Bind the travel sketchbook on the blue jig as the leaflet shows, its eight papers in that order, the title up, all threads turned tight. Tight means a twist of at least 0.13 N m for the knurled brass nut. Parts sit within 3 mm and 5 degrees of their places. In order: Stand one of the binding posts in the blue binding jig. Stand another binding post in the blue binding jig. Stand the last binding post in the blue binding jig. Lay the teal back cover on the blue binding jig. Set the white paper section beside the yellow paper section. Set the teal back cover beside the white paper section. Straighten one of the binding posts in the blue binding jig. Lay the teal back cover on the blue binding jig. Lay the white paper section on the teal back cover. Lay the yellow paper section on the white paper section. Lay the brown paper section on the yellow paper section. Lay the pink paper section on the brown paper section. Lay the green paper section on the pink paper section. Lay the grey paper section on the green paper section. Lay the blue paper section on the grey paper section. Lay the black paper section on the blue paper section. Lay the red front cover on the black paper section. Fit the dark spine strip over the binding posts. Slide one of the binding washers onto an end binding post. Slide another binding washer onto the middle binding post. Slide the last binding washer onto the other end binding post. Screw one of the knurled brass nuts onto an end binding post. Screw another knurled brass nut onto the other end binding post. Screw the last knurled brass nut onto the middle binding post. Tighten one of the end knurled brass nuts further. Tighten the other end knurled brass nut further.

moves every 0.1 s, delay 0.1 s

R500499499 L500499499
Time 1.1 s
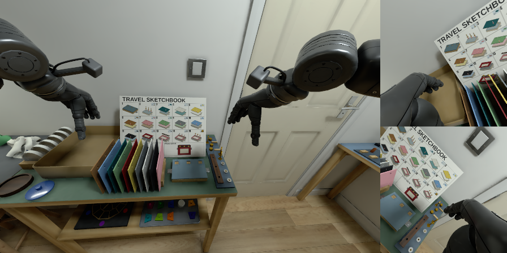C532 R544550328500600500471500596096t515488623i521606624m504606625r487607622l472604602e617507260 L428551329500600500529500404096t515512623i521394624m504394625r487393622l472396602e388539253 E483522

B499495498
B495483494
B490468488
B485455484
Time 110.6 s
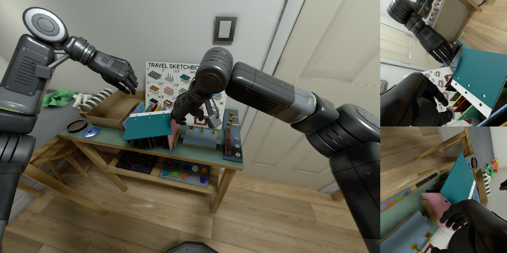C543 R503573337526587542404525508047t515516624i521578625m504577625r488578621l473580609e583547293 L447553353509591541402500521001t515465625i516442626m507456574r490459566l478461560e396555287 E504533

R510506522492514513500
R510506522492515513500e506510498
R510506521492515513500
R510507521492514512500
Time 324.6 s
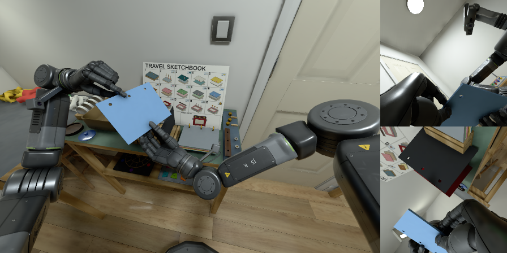C543 R473563316444427540441568543000t515538625i521554626m504554626r487553622l472553610e579545294 L455541326585552493452583528000t516460624i517446626m506455563r490457556l478459551e399584281 E504533

Rr501497499 Lt500502500i500499500
Ri499488495l500499500 Lt500502500i500498500
Ri499487495r500498499 Lt500502500
hold
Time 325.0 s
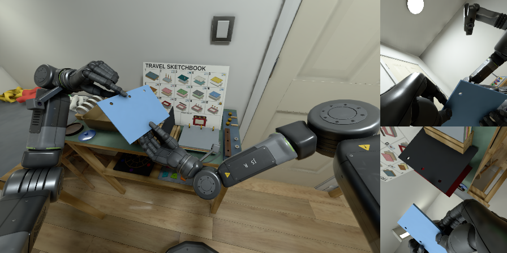C543 R473563316444427540441568543000t516541624i521555625m504553625r487550622l472551610e579545295 L455541326585552493452583528000t516462624i517444626m506455563r490457556l478459551e399584281 E504533

Rt501518493 Li499498500m500500502r500500503l500500503
Lt500501500m500501507r500501504l500501503
R502500498 L500498500m500501505r500502507l501502506
R509507493499503499500 L496492502m500501507r500501504l500501504
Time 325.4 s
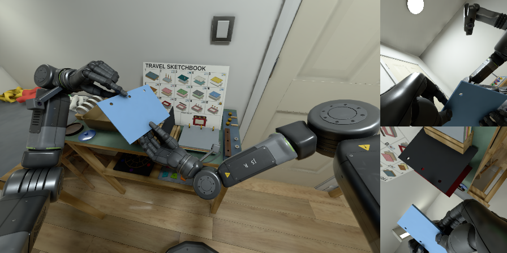C543 R473563317444427540441568543000t516540624i522554625m504553625r487551621l472550610e579545294 L455541326585552493452583528000t515464624i517442626m506455566r490458558l478459553e399584281 E504533

R515514488497506498500e502503500 L492487505i499500499m500500505r500500504l500500503
R516511488494511495500e497500500 L491484506m500501504r500500502l500500502
R512503490493514493500 L492486505m500500502r500500502
R508498492492516492500e488499503 L495491502t500501500m500500501r500500502
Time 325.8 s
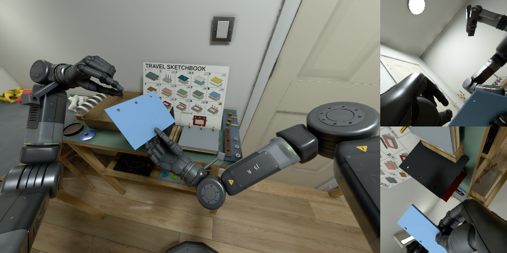C543 R477567314445430546446572544000t516540624i522554625m504553625r487551621l472550610e580546294 L452538328585552493452583528000t515464624i516442625m506456573r490459564l478460557e399581283 E504533

R507497493491517492500e486505504 Lr500500502l501500501
R507497494491518492500 Lr500501501
R507496493491518492500 Lr500501501
R507496493491517492500
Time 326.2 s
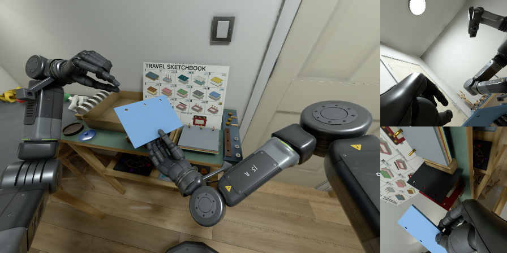C543 R480567312450443565464582545000t516540624i522554625m504553625r487551621l472550610e575546296 L450536329585552493452583528001t515465624i516441625m506456574r490459566l479460559e399579284 E504533

R507497493491517492500 L502499499501499501500
R507497494491518492500t500519492m501497499r501497499 L507503502503498506500
R507497494491518492500 L513507505505496511500
R506496494491517493500 L518510507507494515500
